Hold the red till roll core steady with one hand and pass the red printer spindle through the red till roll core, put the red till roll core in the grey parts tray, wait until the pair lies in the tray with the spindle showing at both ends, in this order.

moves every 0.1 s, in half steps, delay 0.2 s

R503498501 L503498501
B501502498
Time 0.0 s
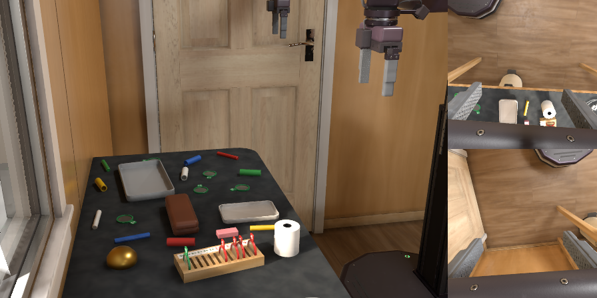C520 R550560712500600500513500401110e607457748 L579561510500600500513500401110e649464506

B505507493
B510515487
B515522481
B519529475
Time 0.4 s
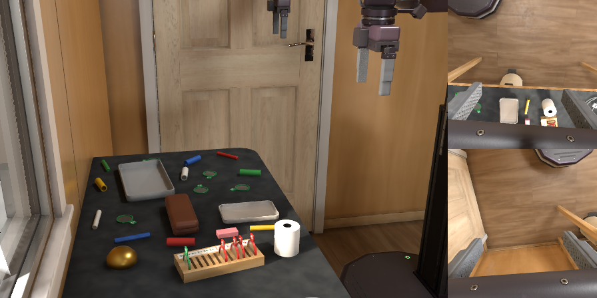C520 R551560712500600500511500401110e607457747 L577561510500600500511500401110e647464505

B524535469
B528540464
B531545459
B534549455
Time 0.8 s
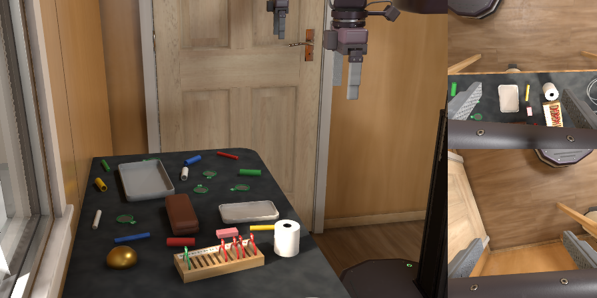C520 R549560707500600500503500400110e609457738 L559561503500600500503500400110e630464494

R503500501 B537552452
B539554451
B540556450
B540556449
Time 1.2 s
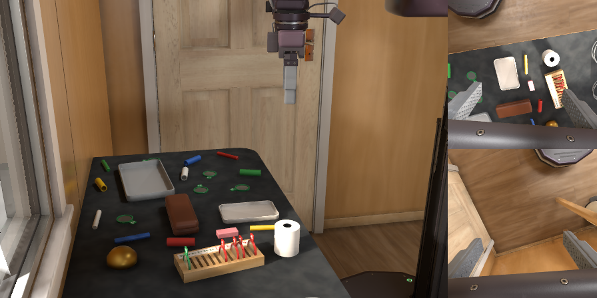C520 R548560699500600500489500401110e611457722 L528561496500600500489500401110e599464478

B539555449
B538554450
B537552453
B534549456
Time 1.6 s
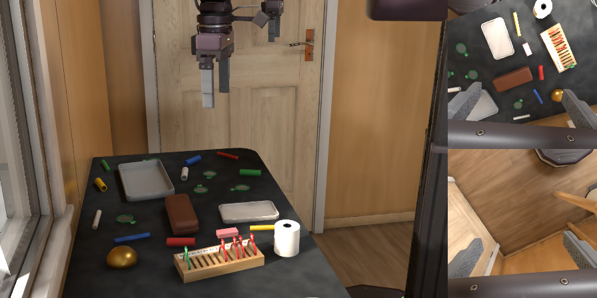C520 R543560690500600500474500404110e610457704 L492561493500600500474500404110e559464464

B531545459
B528540463
B524534469
B520529474
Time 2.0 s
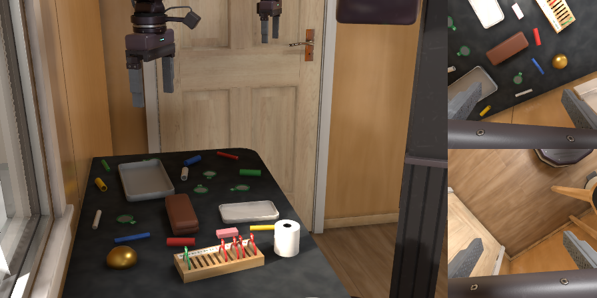C520 R539560684500600500461500408110e607457688 L462561495501600500461500408110e524464457

B515522480
B510515486
B505508493
hold
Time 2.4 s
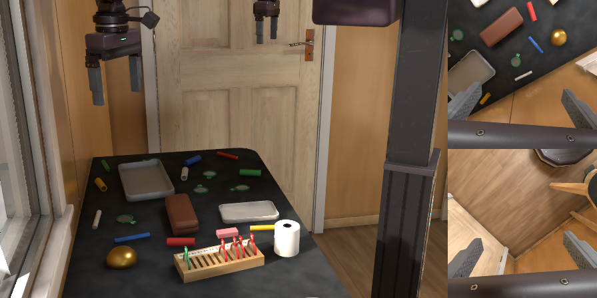C520 R537560681500600500454500411110e605457679 L446561498501600500454500411110e502464456

hold
hold
hold
hold
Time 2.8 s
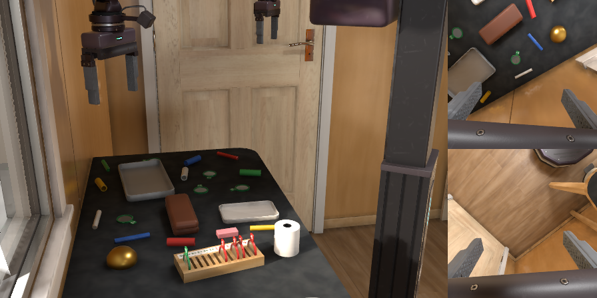C520 R537560681500600500454500411110e604457677 L445561499500600500454500411110e499465455

hold
hold
hold
hold
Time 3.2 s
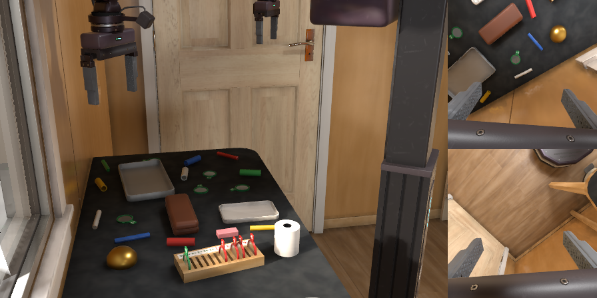C520 R536560681500600500454500411110e604457677 L444561499500600500454500411110e499464456

R517508501500500500460 L511510495500498500460
R532520501500502500460 L520528487500494500460
R554534504500504500460 L534550476501486502460
R574546505501506502500 L545566467501482502500
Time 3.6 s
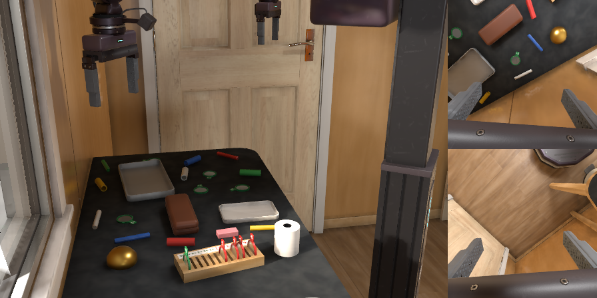C520 R539562681500600500454500411110e605457678 L446563498500600500455500411110e499465455

R573544503501504502460 L546564468500484500460
R563536503500504500460 L538552474498486501460
R555534505500504500461 L531548478498488501460e537588472
R553536505500504500500e545540493 L534552479500488500462e548622472
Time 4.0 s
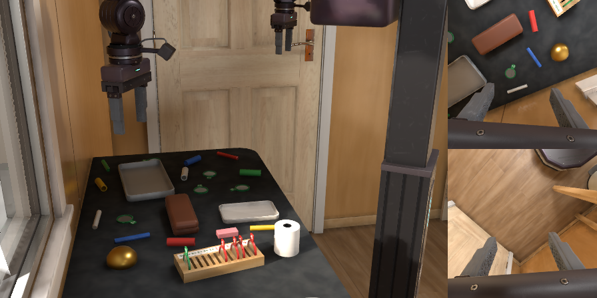C520 R553571682499600500451500413063e618467679 L454577492500600500466500406070e505477448

R550538497e525502491 L541558474500486500500e552602481
R552538493502504499500 L542560466500484500500e546554487
R548540482 L543564468500484500500e536522489
R521540463500504500500 L548572467498482501500e537516488
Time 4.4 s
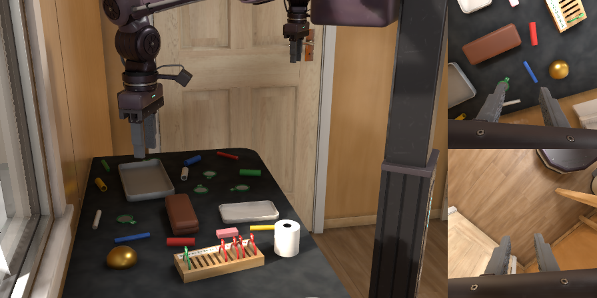C520 R565580682500600500448500415032e628472676 L462591486500600500477500403032e517502442

R492540443500504500500 L550578466498482501500e543524489
R472534437500504500500 L543570471500484500500e546536494
R463526438e510664489 L536562475500486500500e539536499
R458524434500502500500e480642487 L532562480501488502500
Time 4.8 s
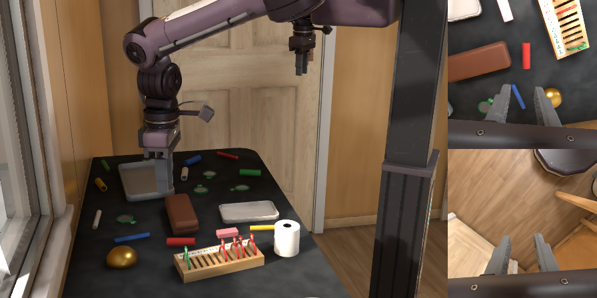C520 R565588673500600500446500416032e629478677 L471605479500600500489500401032e524505440

R446524423500502500500e451618491 L527562483501490502500
R441528414e427590497 L519560485500492500500
R439532411500502500500e408562501 L507546493
R436532410e400544502 L502528499
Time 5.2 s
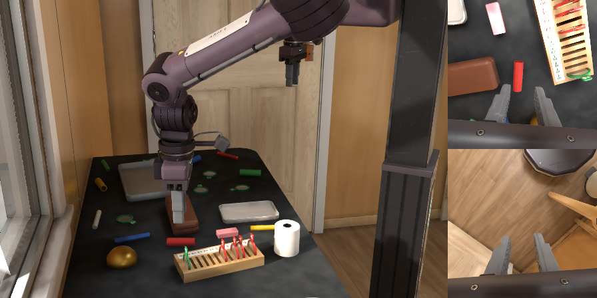C520 R554594657500600500444499417032e626509675 L478619475500600500498500400032e531512440

R438532409500502500500e392538497 L503512501
R438532406500502500500e388536488
R439532404500502500500e383526479
R439534404500504500500e377512474
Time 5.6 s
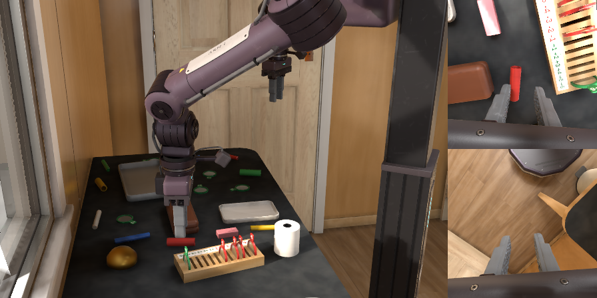C520 R540602637500600500443500418032e604520675 L478625475500600500498500400032e532515441

R437534405e374500466
R437534405498502501500e375492456
R438534409498502501500e393502443
R443536413500502500500
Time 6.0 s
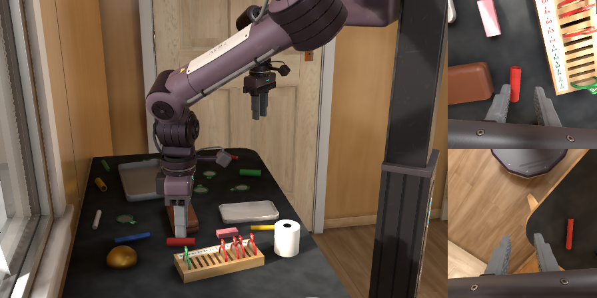C520 R525609615500600500441500419032e577524669 L478625475500600500498500400032e532515441

R455544429
R468550449499502503500
R485546472
R496534490
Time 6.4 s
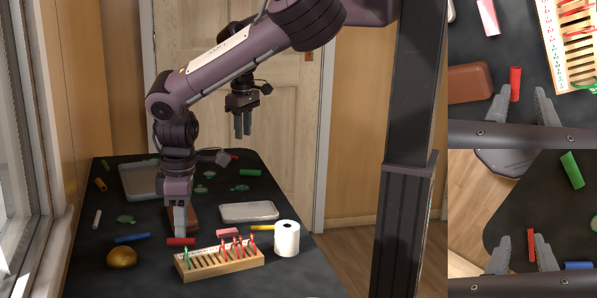C520 R513619598501600501440501420032e557527655 L478625475500600500498500400032e532515441

R500518500
R501506502
hold
hold
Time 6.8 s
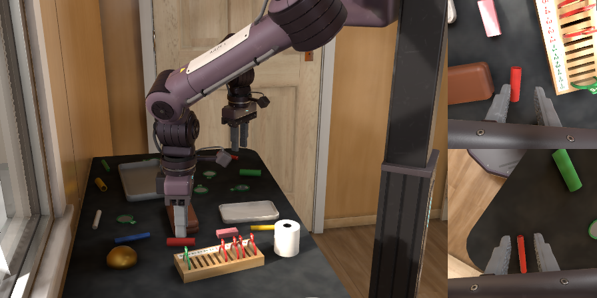C520 R511625596500600500439500420032e556531650 L478625475500600500498500400032e532515441

R504498500
hold
hold
L506496501
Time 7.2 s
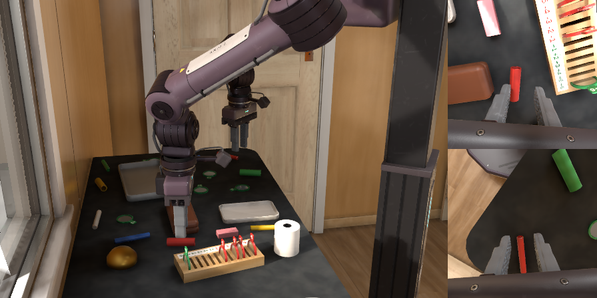C520 R511625595500600500439500420032e556531650 L478625475500600500498500400032e532515441

hold
hold
hold
R499496503
R497494507499502498500
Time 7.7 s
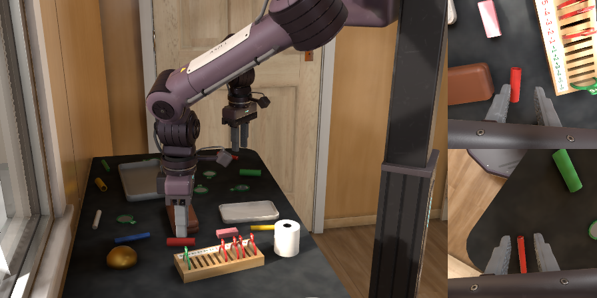C520 R511625595500600500439500420032e556531650 L478625475500600500498500400032e532515441

R496494509499504498500
R495494508500504500500
R495492508
R497492507500502500500
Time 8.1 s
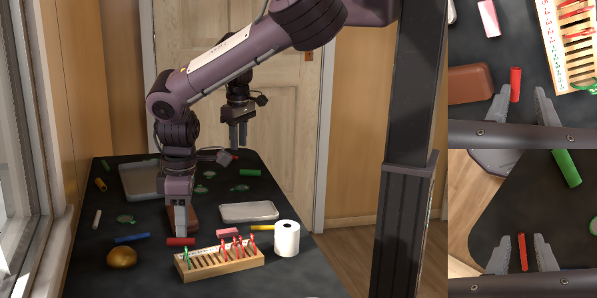C520 R510624597501600500438500422032e556531650 L478625475500600500498500400032e532515441

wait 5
R504498502
hold
hold
hold
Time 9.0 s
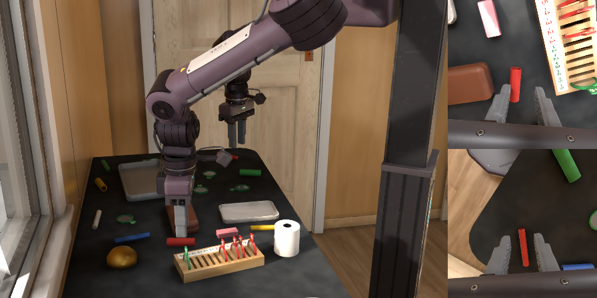C520 R509623598501600500437500422032e556530650 L478625475500600500498500400032e532515441

R504506500 L500502504
R507516500501498502500 L498510508
R509528499501496502500 L499520513
R506538498498496501500 L497528514
R504538500 L498530508498498501500
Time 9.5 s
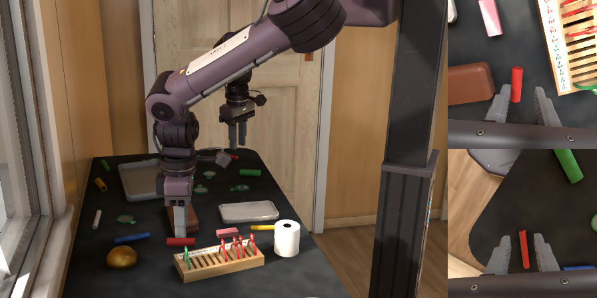C520 R510625598500600500438500422032e556531650 L478626476500600500498500400032e531516442

R504532500 L502528503
R504520500 L503518501
R503510501 L503508501
L503502501
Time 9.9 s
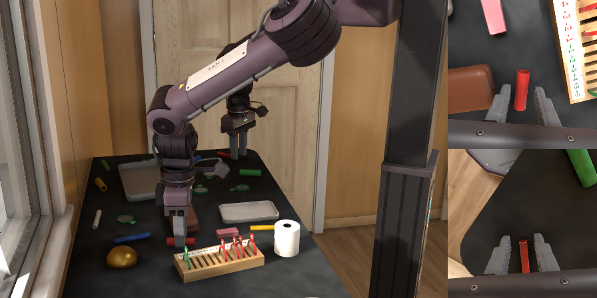C520 R510633597500600500439500421032e557533648 L477633478500600499499499400032e531522445

hold
hold
R503498501500500500469 L503498501500500500468
hold
hold
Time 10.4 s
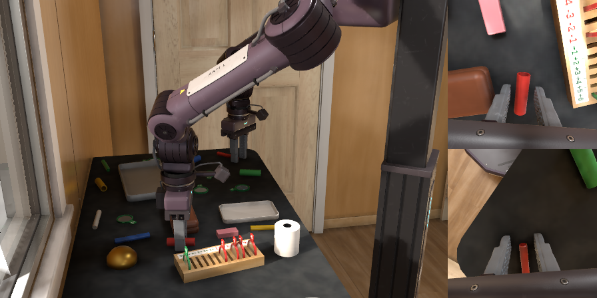C520 R510635597500600500439500421032e557534648 L477634478500600499499499400032e531523445

hold
hold
hold
hold
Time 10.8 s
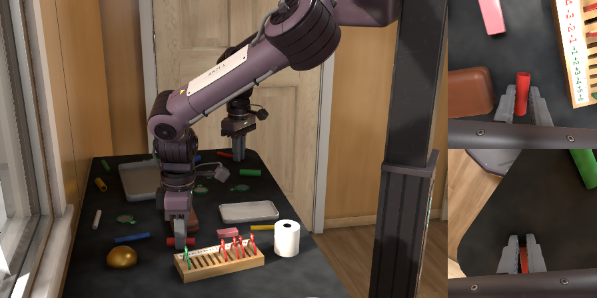C520 R510635597500600500439500421011e557534648 L477634478500600500499500400016e531523445

hold
R503488501 L503486501
R503474501 L504472502
R504454495498498504500 L504458507503502501500
R508440483493498507500 L506448517504502500500
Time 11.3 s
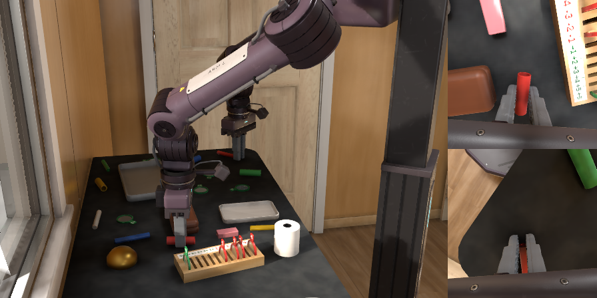C520 R510633597500600500439500421010e557534648 L477633478500600499499499400016e531522445

R516436462484496512500 L510448541511506498500
R523436436471492518500 L515454569518510498500
R531440414461490525500 L520466591522514498500
R535444402454488529500e569504542 L521474608527516497500
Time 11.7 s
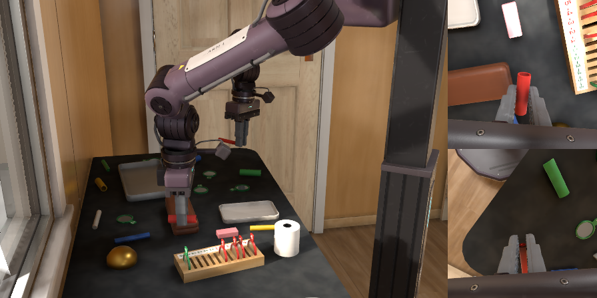C520 R512620591493599490442488420010e561531654 L478622484501600506496506400016e531517442

R536446399453488530500e569504534 L522478616529518498500
R533448403454490529500e563508521 L524478620530518495500
R526456410458490524500 L525476622532518494500
R518468420463492521500 L525476622532518494500
